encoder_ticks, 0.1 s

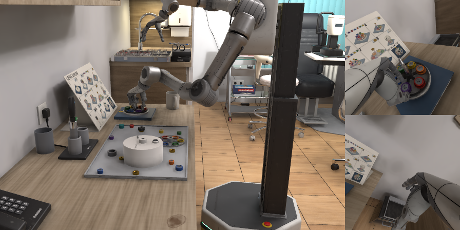R joints 71 77 -61 106 -113 69 -126, 634 -297 379, 0 0 -100, 100 -8 0, 104, tips 9 -10 133, 25 112 135, 7 113 135, -11 113 131. L joints 23 19 -40 95 18 -63 35, 626 70 55, -5 -16 -99, -96 29 0, 18, tips 15 -27 134, 16 -74 135, 7 -48 72, -11 -45 64. Torso joints 809. Base. Camera 118 1794 574, 18 -94 -30, -98 -19 1
2851,2920,1360,3250,759,2835,620,104,9,-10,133,25,112,135,7,113,135,-11,113,131,2310,2268,1595,3131,2251,1336,2445,18,15,-27,134,16,-74,135,7,-48,72,-11,-45,64,809,0,0,2048

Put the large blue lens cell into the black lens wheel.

2851,2920,1360,3251,759,2835,620,104,9,-10,133,25,112,135,7,113,135,-11,113,131,2306,2287,1608,3182,2262,1298,2450,21,15,-25,134,16,-77,135,7,-47,76,-11,-43,70,809,0,0,2048
